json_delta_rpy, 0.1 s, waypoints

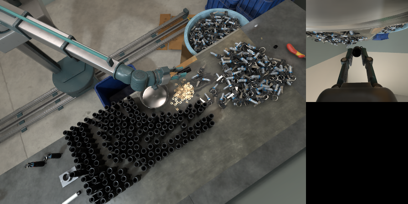R 876 672 841, 13 90 -41, -99 12 -6, 24. Base. Camera 1170 425 1541, -32 7 -94, 52 85 -12

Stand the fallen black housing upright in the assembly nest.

{"arm": {"position": {"x": 0.2, "y": 0.8, "z": -1.1}, "rotation": {"roll": 0.2, "pitch": -0.4, "yaw": 0.6}, "grip": 0.00}, "base": {"forward": 0.6, "left": -57.2, "turn_left": 0.0}}
